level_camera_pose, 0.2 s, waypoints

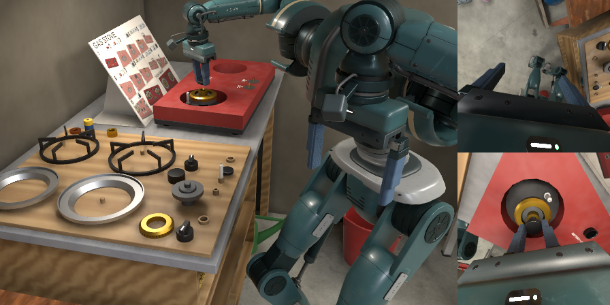R -83 451 1301, 8 100 6, -63 0 77, 32. L 168 317 507, 0 100 0, -64 0 77, 110. Base. Camera 586, 0 48 88, 100 0 0
R479613575508600506437500577032 L542579377500600500436500577110 B500500500

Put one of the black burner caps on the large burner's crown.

R479615575508600506437500577000
